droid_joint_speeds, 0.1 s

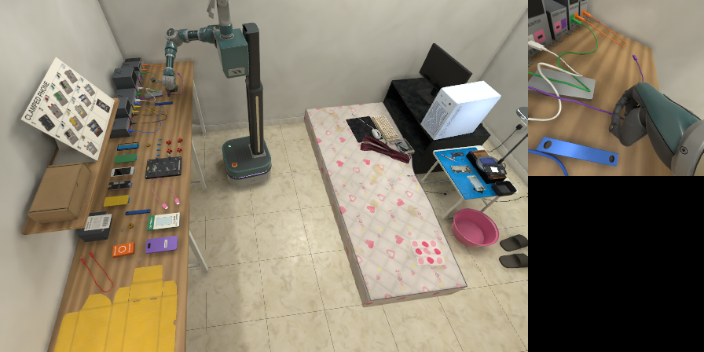R joints 83 30 -115 100 -115 101 6, 491 -172 21, 24 -7 -97, -26 -97 0, 0, tips 18 39 106, 19 51 108, 6 45 64, -10 43 56, -22 42 51. Torso joints 700. Base. Camera 262 1647 1305, -15 -58 -80, -97 26 -1

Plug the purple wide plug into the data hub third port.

[0.03, 0.02, 0.02, 0.07, 0.03, 0.05, 0.03, 1.00, 0.000, 0.000, 0.000, 0.000, 0.000, 0.000, 0.000, 0.000, 0.000, 0.000, 0.000, 0.000, 0.000, 0.000, 0.000, 0.001, 0.000, 0.000, 0.00]
